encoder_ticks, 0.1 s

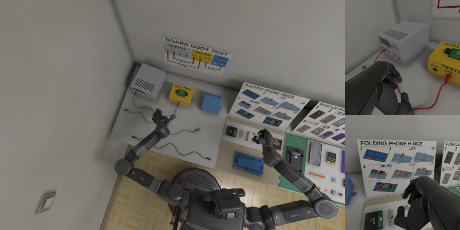R joints 140 52 -113 121 -107 66 -66, 524 -164 219, 25 43 -87, 87 -50 0, 9, tips 18 30 106, 18 64 108, 6 43 74, -10 40 66, -21 39 60. L joints 74 82 -61 117 -132 75 -76, 519 435 92, 37 -20 -91, -53 -85 -3, 14, tips 18 -26 106, 17 -68 108, 7 -43 74, -10 -40 66, -22 -39 59. Torso joints 183. Base. Camera 191 282 1416, 25 7 -97, 28 -96 0
3643,2637,760,3423,833,2804,1297,9,18,30,106,18,64,108,6,43,74,-10,40,66,-21,39,60,2887,2979,1355,3377,542,2906,1183,14,18,-26,106,17,-68,108,7,-43,74,-10,-40,66,-22,-39,59,183,0,0,2048

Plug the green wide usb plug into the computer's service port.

3642,2637,759,3424,832,2803,1298,9,17,30,106,18,64,108,6,43,73,-10,41,66,-21,39,60,2912,2931,1336,3450,537,2963,1206,15,18,-26,106,17,-68,108,7,-43,74,-10,-41,66,-21,-39,59,184,0,0,2048
